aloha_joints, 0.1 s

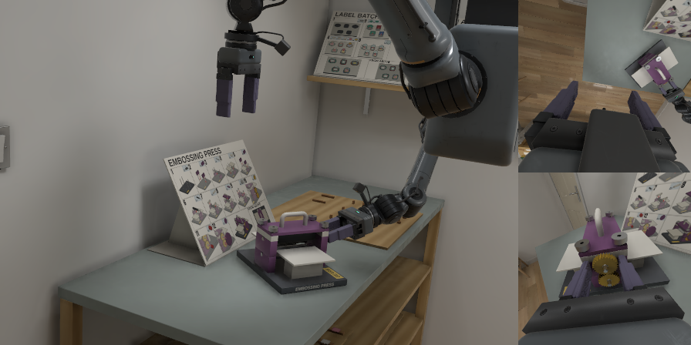R joints 41 53 -116 113 39 -1 -139, 349 -65 947, 57 78 -26, 81 -59 0, 50. L joints -23 139 34 113 -70 40 145, 432 315 1300, 0 0 -100, 0 -100 0, 94. Torso joints 625. Base. Camera -181 1391 1459, 44 -87 -23, -88 -47 8
[-0.401, 2.424, 0.590, 1.979, -1.220, 0.696, 2.536, 1.00, 0.722, 0.933, -2.020, 1.975, 0.682, -0.021, -2.428, 0.53, 0.625, 0.000, 0.000, 0.000]

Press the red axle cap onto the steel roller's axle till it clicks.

[-0.401, 2.423, 0.591, 1.981, -1.219, 0.696, 2.538, 1.00, 0.719, 0.953, -2.026, 1.984, 0.685, -0.007, -2.432, 0.53, 0.625, 0.000, 0.000, 0.000]
